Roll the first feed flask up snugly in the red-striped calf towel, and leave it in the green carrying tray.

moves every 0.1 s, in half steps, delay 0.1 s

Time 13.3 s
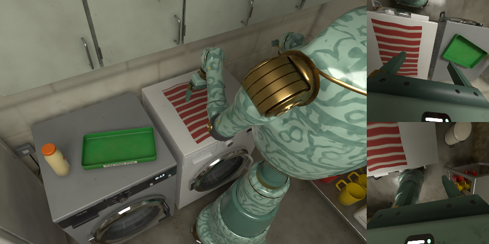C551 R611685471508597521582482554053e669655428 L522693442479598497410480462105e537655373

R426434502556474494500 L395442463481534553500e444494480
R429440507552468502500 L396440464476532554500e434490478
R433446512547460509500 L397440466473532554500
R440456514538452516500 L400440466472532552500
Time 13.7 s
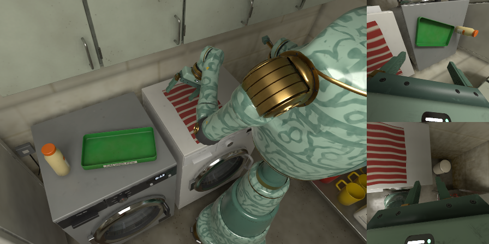C551 R596672472501581559570457557038e662654434 L499680434442581494419442490105e526654368

R447462513529446518500e549424606 L402438465471530551500
R457468513518442516500e562412599 L402436465467528549500
R469472512507438512500e568406581 L403436466463526547500
R477472510498436507500e572402566 L405434465462524545500
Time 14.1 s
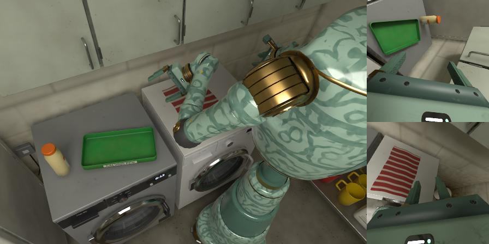C551 R585664475467566567550452572038e671640455 L479667427416554494446418522105e509648361

R483470508491434502500e568400551 L407434466459524545500
R490464503487436493500e557400544 L407434466456522544500
R497460500483440485500e538404539 L407436466454520541500
R502454499481446479500 L409436464451518538500
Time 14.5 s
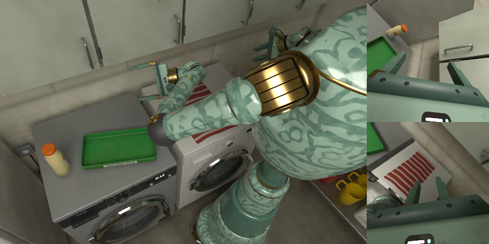C551 R582658476443571542511456589038e683621466 L459654420402521498481418555105e491634354

R503450498480454475500 L412436465449516535500
R506444495481462469500 L413436463446514532500e448408462
R508440494482468464500 L415438465446512529500e458410462
R510432490483472455500 L416438464444508523500e470420458
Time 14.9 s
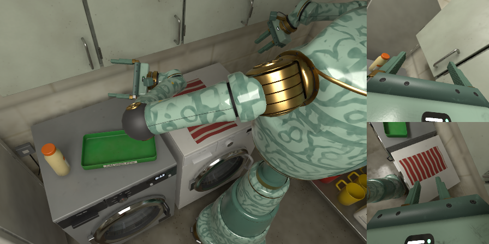C551 R583647475450585515475469592038e684605474 L440640413400497506507444582105e477616346

R511422489484478449500 L418440463442504517500e479426453
R510416487488486449500 L418440460443500511500e486434453
R509418488490492452500 L420442459447494503500e491440456
R507430489494498459500 L420444453454484490500
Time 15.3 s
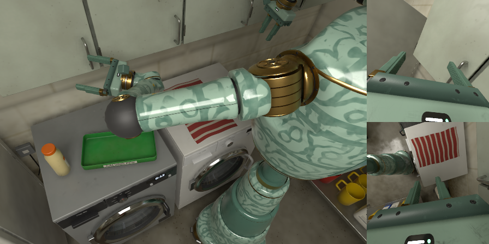C551 R585632474481598502455489589038e669589481 L422628405401488511513483598105e472600336

R507446492497500470500 L421444450464474477500
R506470495498502484500 L422450449480466465500
R503488498 L424454451495462458500
R502498499499500498500 L431458457507464457500
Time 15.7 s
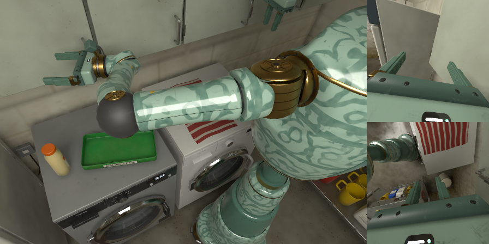C551 R586623472500600500455500589038e659575483 L404617394401508492492504600105e472591331

L439464464513470462500
L451474472514478469500
L464482480511486479500
L481490489507492489500
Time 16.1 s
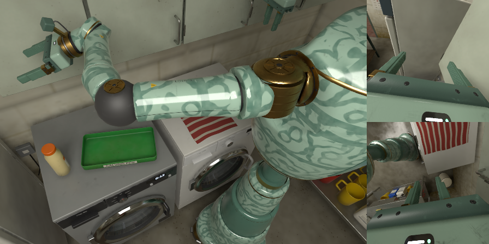C551 R586623472500600500454500589038e658575483 L392610387410534474473501596105e471586334

hold
hold
L503498500500500500500
hold
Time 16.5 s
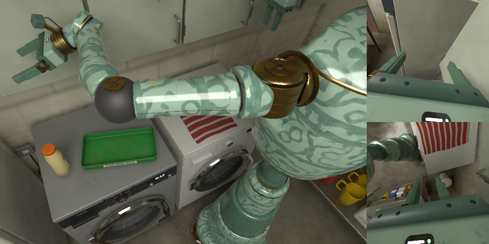C551 R586623472500600500454500589038e658575483 L390609387411537473471500596105e470586336

L500500500
R500504500e502502499 L500506500e501504502
R500512500e502506499 L500512500e501516502
R502520499e502512499 L502518499e502526499
R502526499e502518499 L502524499e502534499
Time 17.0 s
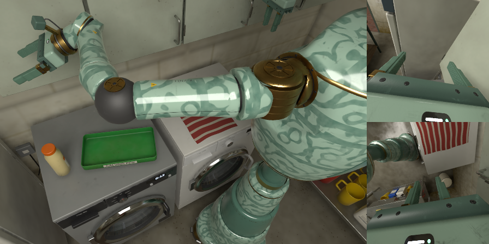C551 R586625472500600500454500589038e658575483 L390611387411538473471500596105e470587336

R502532499e502526499 L499530498e500540500
R500536500e500530500 L500536500e500546500
R500542500e500534500 L502544499e500548500
R500548500e500540500 L502548499e500548500
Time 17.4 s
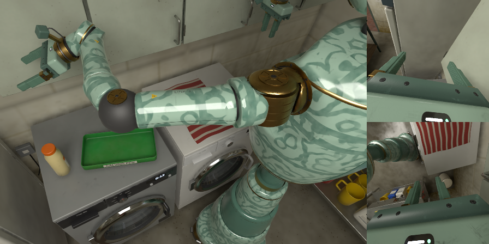C551 R586632472500600500454500589038e658580483 L390618387411538473471500596105e471595336

R502554499e500546500 L500552500e500552500
R502548499e500544500 L500548500e500552500
R502544499e500540500 L500544500e500552500
R502544499e500540500 L502544499e500550500
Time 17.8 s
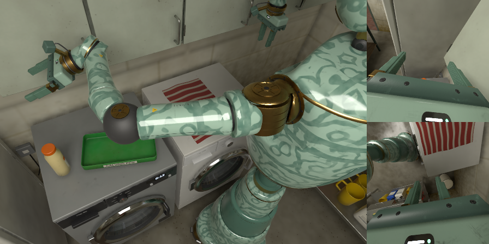C551 R586642472500600500454500589038e658589483 L390629387411538473471500596105e471606336

R500544500e500540500 L502542499e500548500
R500546500e500542500 L502544499e500550500
R500546500e500544500 L500546500e500550500
R502544499e501544502 L500546500e500550500
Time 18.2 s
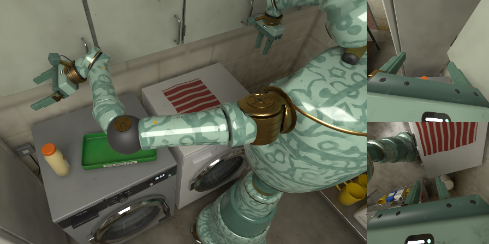C551 R586652472500600500454500589038e658598483 L390638387411538473471500596105e471617336

R500540497e501540502 L500540500e500546500
R500540497e498538501 L502538499e500544500
R500540500e498536501 L502538499e499542498
R500542500e500540503 L502542499e499546498
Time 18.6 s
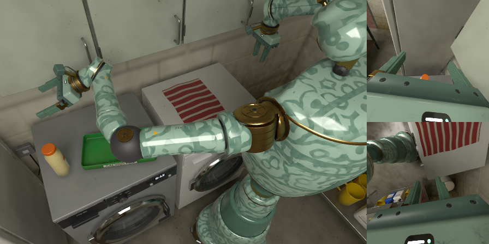C551 R586661472500600500454500589038e658607483 L390647387411538473471500596105e470627336

R500542500e500542503 L500542500e500548500
R500538500e501538502 L500538500e500542500
R501536502e501536502 L500536500e499538498
R502542499e500540503 L502542499e499546498
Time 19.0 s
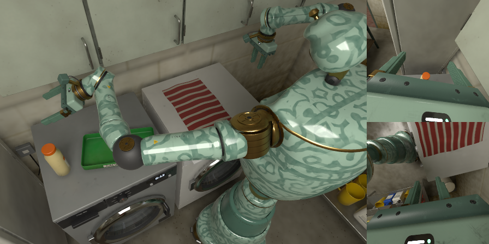C551 R586670472500600500454500589038e658615484 L390656387411538473471500596105e470636336

R502546499e500544503 L502548499e499550498
R500546500e500544503 L500546500e499548498
R500546500e501544504 L500544500e498548501
R502538499e500538503 L500536500e498544501
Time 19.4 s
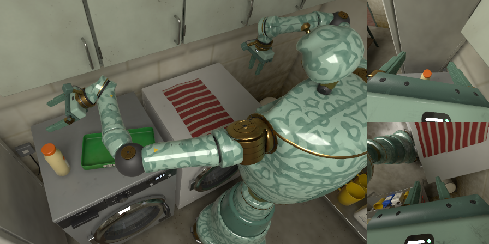C551 R586680472500600500454500589038e658624484 L390666387411538473471500596105e470646336

R502540499e500538503 L500540500e498544501
R502544499e499542506 L502544499e497546500
R500546500e499544506 L502546499e499548498
R500538500e499538506 L500538500e497542500
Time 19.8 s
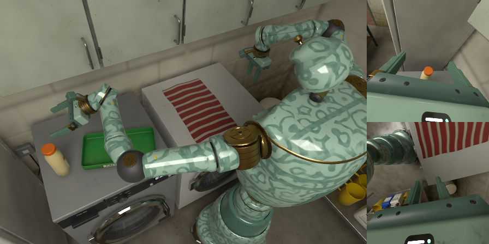C551 R586689472500600500454500589038e658633485 L390675387411538473471500596105e470656336

R500540500e499540506 L500540500e497542500
R502544499e499544506 L502542499e497546500
R500546500e499544506 L500544500498500501500e497548500
R500546500e498544507 L500546500e497548500
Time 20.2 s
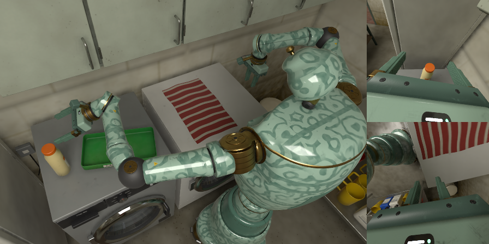C551 R586698472500600500454500589038e658642486 L390684387411538473471500596105e469665335

R500544500497500500500e498544507 L500546500e497548500
R502542499e499542508 L502544499e497546500
R502540499500500500500e498538507 L502538499e497542500
R502542499e498538507 L502540499e497542500
